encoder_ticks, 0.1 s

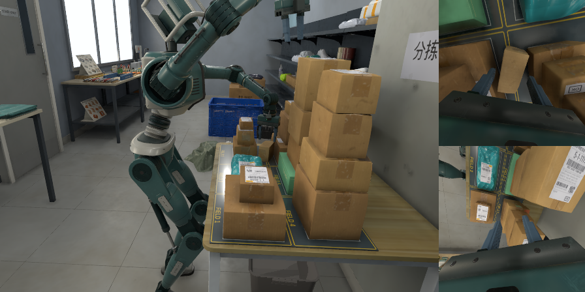R joints 137 26 -98 61 118 -111 -79, 488 -181 1336, 18 4 -98, 87 46 18, 44. L joints 86 42 -106 93 86 -71 -59, 480 207 843, 0 0 -100, -93 37 0, 68. Torso joints 397. Base. Camera 281 -1242 1307, -4 94 -34, 100 5 3
3605,2339,928,2743,3390,788,1154,44,3025,2524,838,3110,3023,1239,1375,68,397,0,0,2048

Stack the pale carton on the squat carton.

3605,2339,928,2744,3390,788,1154,44,3019,2522,836,3112,3017,1244,1374,68,397,0,0,2048
